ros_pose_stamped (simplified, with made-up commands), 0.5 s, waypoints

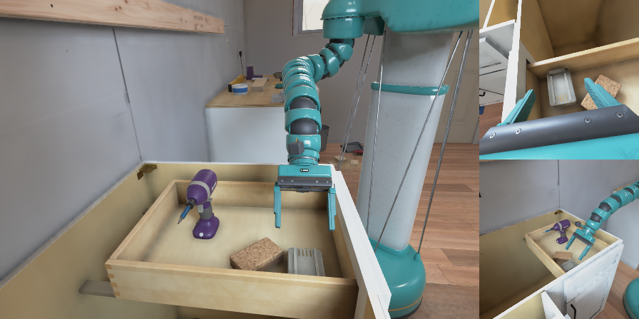R 780 224 123, 52 50 -69, 70 -72 0, 95. Camera 1144 521 470, -53 -75 -40, -80 60 -5
pose: {position: {x: 0.7796, y: 0.2237, z: 0.1225}, orientation: {x: -0.853, y: -0.345, z: -0.363, w: 0.147}}
gripper: {position: 0.0949}

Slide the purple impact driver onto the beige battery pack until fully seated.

pose: {position: {x: 0.7783, y: 0.2214, z: 0.1380}, orientation: {x: -0.848, y: -0.351, z: -0.367, w: 0.151}}
